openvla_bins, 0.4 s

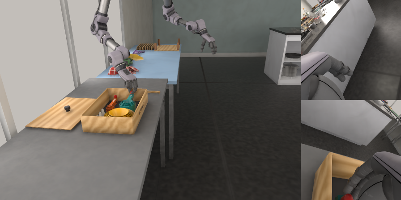R -114 -56 1409, 3 92 39, 78 22 -59, 13, tips 15 33 124, 22 62 125, 5 61 125, -11 40 64, -27 38 58. L 447 -378 1811, 3 92 38, -66 -27 70, 96, tips 15 10 123, 26 -104 125, 5 -104 125, -11 -40 66, -27 -38 59. Base. Camera 573, -4 -92 -38

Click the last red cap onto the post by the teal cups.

128 126 127 128 128 128 40 128 126 128 128 130 128 128 130 128 128 128 128 128 128 128 128 128 128 128 128 128 255 128 128 128 128 128 128 128 128 128 128 128 128 128 128 128 128 128 128
